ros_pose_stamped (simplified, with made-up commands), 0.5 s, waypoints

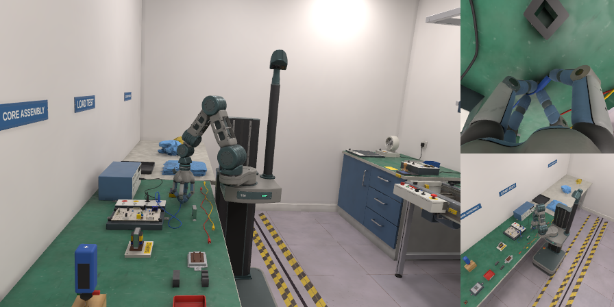R 66 -316 21, 6 -1 -100, 18 98 0, 4, tips 0 -13 157, 44 0 157, 0 11 157, -31 0 157. Base. Camera 1808 -324 607, -97 14 -18, 13 99 6
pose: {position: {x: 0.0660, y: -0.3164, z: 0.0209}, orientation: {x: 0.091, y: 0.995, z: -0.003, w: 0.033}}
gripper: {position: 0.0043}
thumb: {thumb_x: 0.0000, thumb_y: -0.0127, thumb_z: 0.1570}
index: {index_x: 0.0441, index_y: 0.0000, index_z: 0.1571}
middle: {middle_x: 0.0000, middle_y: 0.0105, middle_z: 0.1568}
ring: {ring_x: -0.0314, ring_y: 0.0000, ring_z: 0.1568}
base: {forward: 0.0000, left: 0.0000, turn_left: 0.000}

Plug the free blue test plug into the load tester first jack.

pose: {position: {x: 0.0666, y: -0.3163, z: 0.0288}, orientation: {x: 0.097, y: 0.995, z: -0.004, w: 0.036}}
gripper: {position: 0.0000}
thumb: {thumb_x: 0.0000, thumb_y: -0.0091, thumb_z: 0.1567}
index: {index_x: 0.0427, index_y: 0.0000, index_z: 0.1577}
middle: {middle_x: 0.0000, middle_y: 0.0059, middle_z: 0.1545}
ring: {ring_x: -0.0314, ring_y: 0.0000, ring_z: 0.1570}
